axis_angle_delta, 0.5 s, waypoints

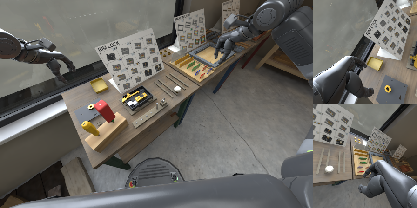R 529 -345 282, -2 -2 -100, 100 0 -2, 14, tips 15 26 124, 16 67 125, 6 43 74, -10 40 66, -21 39 60. L 519 349 244, 0 0 -100, -100 0 0, 66, tips 15 -6 124, 24 -87 126, 6 -87 125, -10 -40 66, -22 -39 59. Base. Head -6 51. Camera 101 -7 558, 57 -6 -82, -10 -100 1

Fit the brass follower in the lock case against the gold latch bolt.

right position: 0.0 0.0 0.0; gripper: 1.4; thumb: 0.0 0.0 0.0; index: 0.0 0.0 0.0; middle: 0.0 0.0 -0.1; little: 0.0 0.0 0.0
left position: -1.7 -2.1 -2.6; rotation: 0.01 0.01 -1.00 12.9; gripper: 3.7; thumb: 0.0 -1.6 0.0; index: 0.0 1.4 0.0; middle: 0.0 1.7 0.0; ring: 0.0 0.0 -0.1; little: 0.0 0.0 0.0
base: 0.0 0.0 0.0
